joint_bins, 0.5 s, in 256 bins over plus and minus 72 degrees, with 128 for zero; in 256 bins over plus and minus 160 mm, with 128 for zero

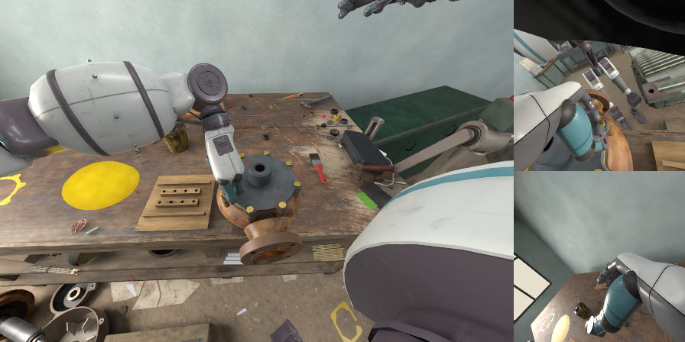R joints 33 137 -50 88 -134 -66 -34, 546 -681 507, 31 87 -38, 94 -34 -2, 84, tips 21 6 153, 30 110 155, 6 110 155. L joints 119 8 -92 101 130 -93 -96, 452 -153 181, -3 3 -100, 99 -16 -4, 3, tips 26 -42 133, 26 -73 137, 9 -56 79. Torso joints 426. Base. Head -38 48. Camera 201 -50 557, 53 -41 -74, -62 -78 0

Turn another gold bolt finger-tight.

128 128 128 128 128 128 128 179 128 128 128 128 128 128 128 128 128 128 127 128 128 128 128 129 0 127 128 128 128 129 127 128 128 128 128 128 128 128 128 128
